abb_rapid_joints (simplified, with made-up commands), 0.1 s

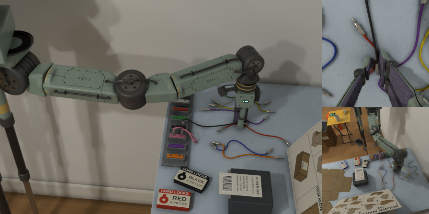R joints 23 86 -66 37 68 -101 20, 925 -72 18, 0 0 -100, 16 99 0, 16. Torso joints 601. Base. Camera 547 -1161 1015, 8 76 -64, 99 -10 0
MoveAbsJ [23.0,85.9,-66.1,37.5,68.2,-100.9,20.4], v10, fine, tool0;
g_MoveTo 16.0;
Set_torso [601.0];
Set_base [0.0,0.0,0.0];

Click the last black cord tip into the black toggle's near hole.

MoveAbsJ [22.1,86.1,-65.9,35.6,67.9,-100.5,21.9], v80, fine, tool0;
g_MoveTo 7.9;
Set_base [0.0,-0.2,0.0];
